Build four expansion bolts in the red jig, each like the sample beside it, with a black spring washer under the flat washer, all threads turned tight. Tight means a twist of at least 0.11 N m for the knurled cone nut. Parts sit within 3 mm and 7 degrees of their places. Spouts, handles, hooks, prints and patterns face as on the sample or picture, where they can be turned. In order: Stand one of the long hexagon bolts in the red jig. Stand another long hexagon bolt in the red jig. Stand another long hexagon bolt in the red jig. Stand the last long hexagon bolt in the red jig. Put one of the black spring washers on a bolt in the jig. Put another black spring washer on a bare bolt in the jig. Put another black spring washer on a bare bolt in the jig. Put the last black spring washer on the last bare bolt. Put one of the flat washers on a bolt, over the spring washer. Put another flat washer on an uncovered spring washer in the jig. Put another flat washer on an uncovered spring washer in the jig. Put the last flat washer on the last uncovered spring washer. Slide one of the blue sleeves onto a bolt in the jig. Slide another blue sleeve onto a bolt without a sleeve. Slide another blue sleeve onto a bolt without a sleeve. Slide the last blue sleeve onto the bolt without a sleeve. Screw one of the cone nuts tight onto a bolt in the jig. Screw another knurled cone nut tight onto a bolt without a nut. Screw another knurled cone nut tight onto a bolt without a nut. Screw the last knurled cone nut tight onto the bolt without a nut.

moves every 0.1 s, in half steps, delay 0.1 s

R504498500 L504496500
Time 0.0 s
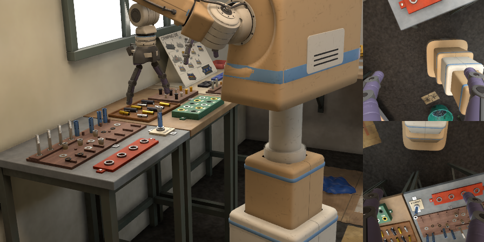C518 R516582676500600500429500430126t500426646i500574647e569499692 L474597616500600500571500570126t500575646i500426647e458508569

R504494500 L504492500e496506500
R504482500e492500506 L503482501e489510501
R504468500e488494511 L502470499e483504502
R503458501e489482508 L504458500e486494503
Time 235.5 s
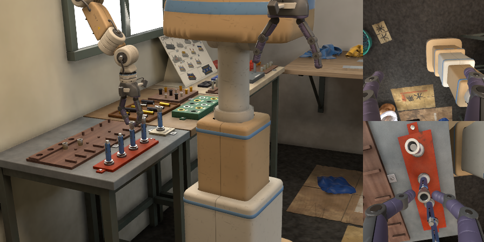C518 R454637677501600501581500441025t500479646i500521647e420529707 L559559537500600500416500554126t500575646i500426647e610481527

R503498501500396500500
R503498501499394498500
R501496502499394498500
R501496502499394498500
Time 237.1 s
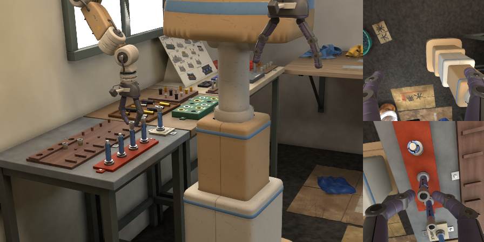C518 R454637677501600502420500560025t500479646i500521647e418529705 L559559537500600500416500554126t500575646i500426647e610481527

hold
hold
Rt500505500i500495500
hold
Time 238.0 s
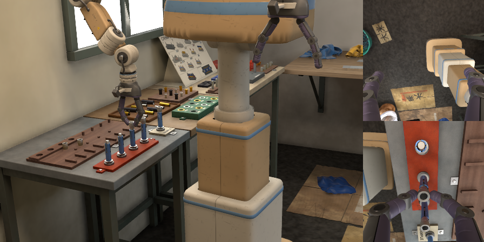C518 R454637677501600502415500553017t500483646i500517647e418529704 L559559537500600500416500554126t500575646i500426647e610481527

R501498502500544500500t500507498i500491497
R503498501501582502500
R503498501501598502500
R503498501499602503500
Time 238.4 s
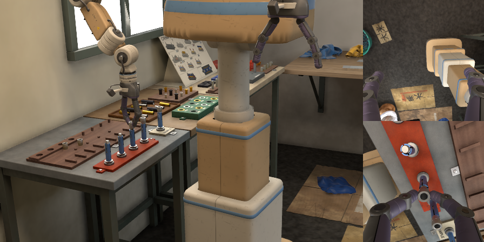C518 R454637677501600502444499583015t500484646i500516647e418529705 L559559537500600500416500554126t500575646i500426647e610481527

R501498502499604503500
R502498504501602502500
R501498502501604502500
R503498501501604502500
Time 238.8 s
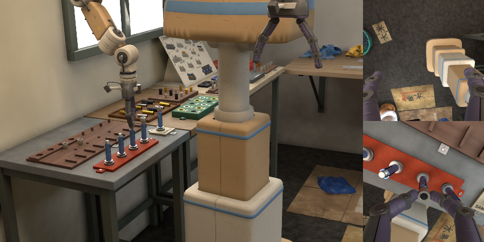C518 R454637677501600501519499598015t500484646i500516647e419529706 L559559537500600500416500554126t500575646i500426647e610481527

R503498501501602502500
R503498501501604502500
R501498502501604502500
R501498502501606502500
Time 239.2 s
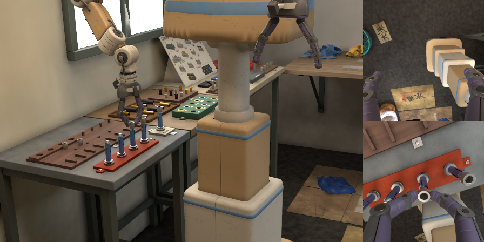C518 R454637677500600502583499556015t500484646i500516647e419529706 L559559537500600500416500554126t500575646i500426647e610481527

R502498504501604502500
R504498503501604502500
R503498501499604503500
R503498501499604503500e498500496
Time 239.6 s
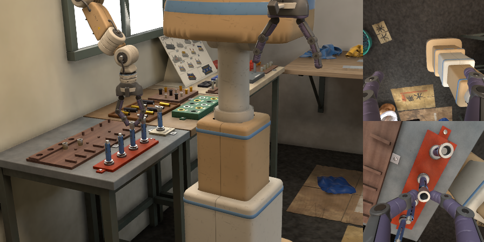C518 R454637677501600502598500481015t500484646i500516647e420530707 L559559537500600500416500554126t500575646i500426647e610481527

R501498502501604502500
R501498502501606502500
R503498501500604500500
R503498501500604500500
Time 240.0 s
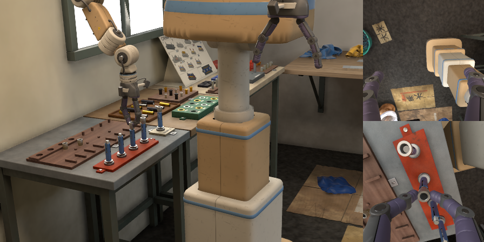C518 R454637677500600502556501417015t500484646i500516647e420530707 L559559537500600500416500554126t500575646i500426647e610481527

R501498502501604502500
R501498502501604502500
R503498501499602503500
R503498501501604502500
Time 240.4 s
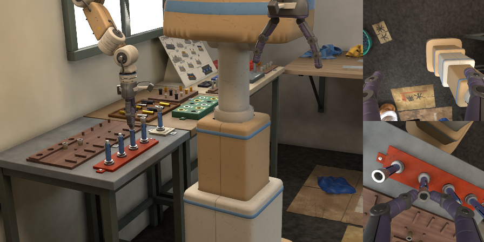C518 R453637677501600501481502402015t500484646i500516647e420530708 L559559537500600500416500554126t500575646i500426647e610481527

R503498501501604502500
R501498502501604502500
R501498502501602502500
R501498502501604502500
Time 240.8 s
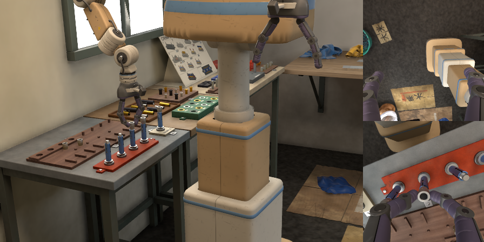C518 R454637677501600502418502443015t500484646i500516647e421530708 L559559537500600500416500554126t500575646i500426647e610481527

R503498501499606503500
R503498501499598503500
R503498501501560502500
R503498501500520500500
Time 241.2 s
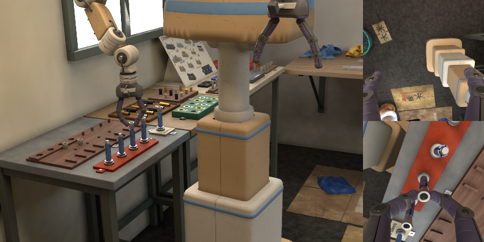C518 R454638677501600501401500512015t500484646i500516647e422530709 L559559537500600500416500554126t500575646i500426647e610481527

hold
R501498502500500500500
hold
hold
Rt500505498i500493497
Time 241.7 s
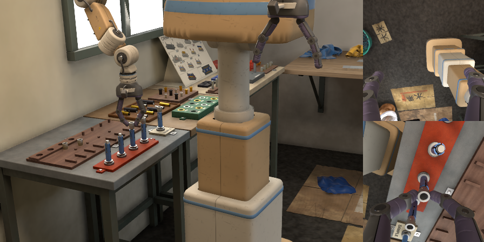C518 R454638677501600502401501516017t500484646i500517647e422530709 L559559537500600500416500554126t500575646i500426647e610481527

Rt500502499i500498499
Rt500499500i500501500
Rt500497500i500503500
Rt500495500i500505500
Rt500495500
Rt500497500i500502500
hold
